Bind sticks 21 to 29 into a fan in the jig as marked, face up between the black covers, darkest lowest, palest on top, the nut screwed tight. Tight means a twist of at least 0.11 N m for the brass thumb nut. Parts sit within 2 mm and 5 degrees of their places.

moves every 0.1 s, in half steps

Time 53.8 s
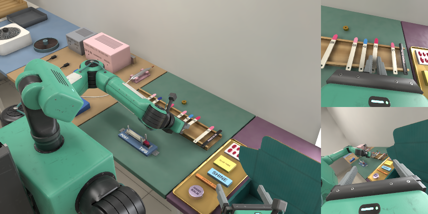C539 R550696405486513598597522510110e513768334 L522745523558566548563500423013e427705563

L475440492500546500500
L467446491500556500500e410464541
L458462491498562499500e393472540
L451482488498564499500e386482534
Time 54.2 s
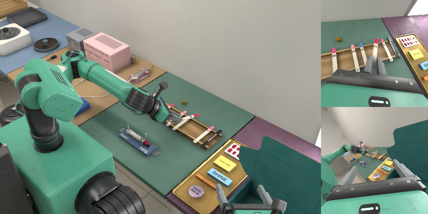C539 R550695405486513598597522510110e513768334 L515736521572566520526500403013e408698572

L442494488500562500500e385488527
L433498488500562500500e384486520
Re498498499 L421498489499564502500e382476510
Re502500496 L414500490499564502500e386476503
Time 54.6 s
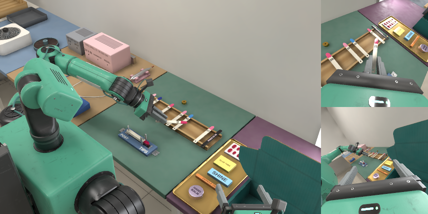C539 R550696405486513598597522510110e513768334 L499736519573567485479500402013e383694576

Re504498497 L409500490499560502500e393482496
R498498499 L407500491499556502500
L402502491500556500500
L401506490498554499500
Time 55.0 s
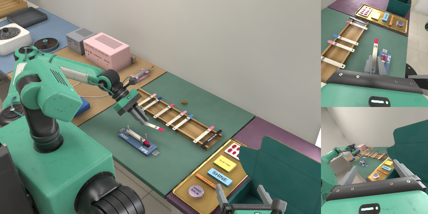C539 R550695405486513598597522510110e513768334 L479736517561566456442500419013e361693574

L419512493497542501500
L445516494499528502500
L473516496501516503500
L490512498
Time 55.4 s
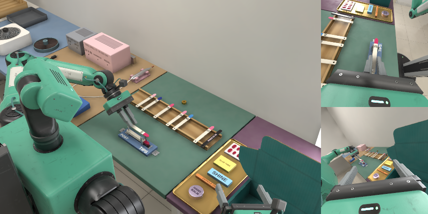C539 R550695405486514598597522510110e513768334 L470739516551566446428499431013e352698572

hold
hold
hold
L498502499
L498504499
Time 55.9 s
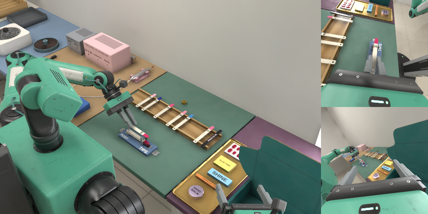C539 R550695405486514598597522510110e513768334 L470740516551567446428499431013e352698572

L498508499
L498512499
L498510499
hold
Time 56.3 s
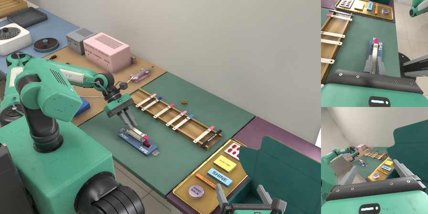C539 R550695405486514598597522510110e513768334 L470742516551567446428499431013e352699572

hold
hold
L497502501
L497508501
L498516499
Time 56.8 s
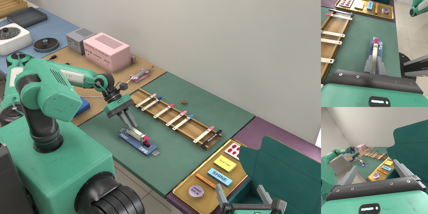C539 R550695405486514598597522510110e513768334 L469743516551567446428499431013e352699572

L498518499
L498518499
L498518499
L497510501
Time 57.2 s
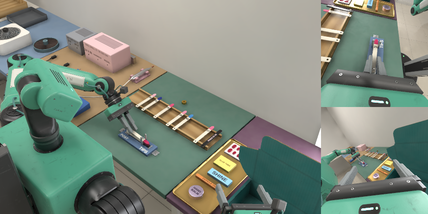C539 R550696405486514598597522510110e513768334 L469747516551566445428498431013e352701572

L497504501500500500517
hold
hold
hold
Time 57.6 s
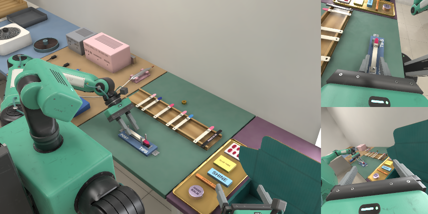C539 R550695405486514598597522510110e513768334 L469748516551566445428498431030e352701572

hold
hold
L499490497
L499480497e499486502
L500466500500496500500
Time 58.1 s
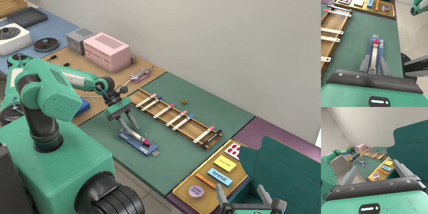C539 R550695405486514598597522510110e513767334 L469746516551566445428498431030e352700572

L501456503500490500500
L507456508500476500500
L513464515500462500500
L518478522500452500500
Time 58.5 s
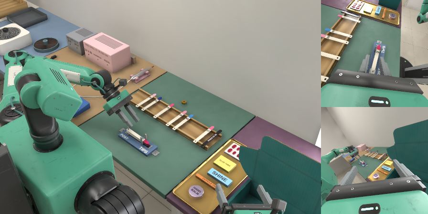C539 R550696405486514598597522510110e512767334 L471737518559567455441498419030e350695572

L523488526500446500500
L526496530500442500500
L528498535500440500500
L531498541500440500500
